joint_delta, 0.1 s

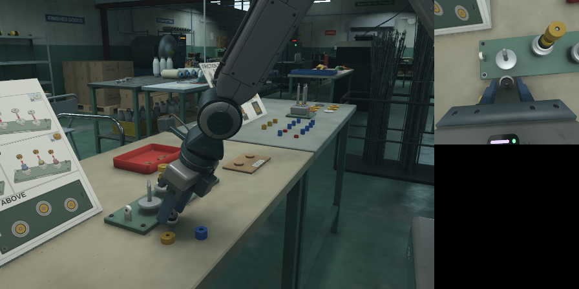R joints -13 28 -6 122 -22 3 32, 577 57 27, 46 -1 -89, -2 -100 0, 42. Torso joints 493. Base. Camera 232 543 326, 44 -86 -27, -89 -46 0

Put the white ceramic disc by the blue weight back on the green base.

R497507497498500495501500 B500500500
